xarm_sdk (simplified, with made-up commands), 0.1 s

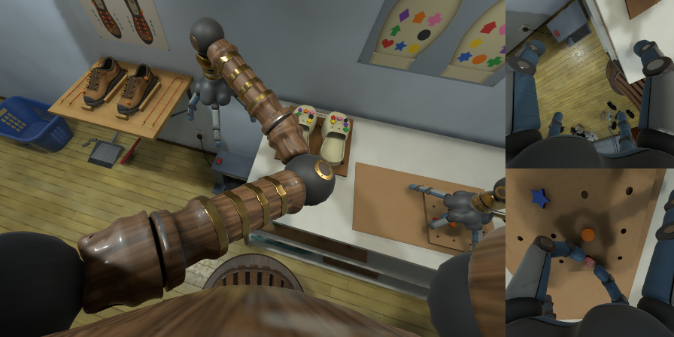R 361 -693 25, 0 0 -100, -47 88 0, 29, tips 0 -24 163, 146 0 157, 0 25 163, -146 0 157. L 633 127 258, 0 0 -100, 0 -100 0, 195, tips 0 110 179, 110 0 179, 0 -110 179, -110 0 179. Base. Camera 100 -4 855, 48 2 -87, 4 -100 0
right.set_servo_cartesian([360.7, -692.6, 24.7, 180.0, 0.0, -152.0])
right.set_gripper_position(128)
right.move_thumb(0.0, -24.3, 163.1)
right.move_index(146.5, 0.0, 157.1)
right.move_middle(0.0, 24.8, 162.9)
right.move_ring(-145.8, 0.0, 157.3)
left.set_servo_cartesian([633.4, 126.5, 258.2, 179.9, 0.1, -0.1])
left.set_gripper_position(850)
left.move_thumb(0.0, 109.7, 178.9)
left.move_index(109.8, 0.0, 178.8)
left.move_middle(0.0, -109.8, 178.8)
left.move_ring(-109.8, 0.0, 178.8)
base.move(0.0, 0.0, 0.0)

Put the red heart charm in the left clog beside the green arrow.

right.set_servo_cartesian([360.7, -691.8, 17.6, 180.1, 0.1, -151.9])
right.set_gripper_position(129)
right.move_thumb(0.0, -23.6, 163.0)
right.move_index(146.6, 0.0, 156.6)
right.move_middle(0.5, 24.7, 162.7)
right.move_ring(-145.3, 0.0, 157.8)
left.set_servo_cartesian([633.6, 126.5, 257.7, 179.9, 0.0, -0.1])
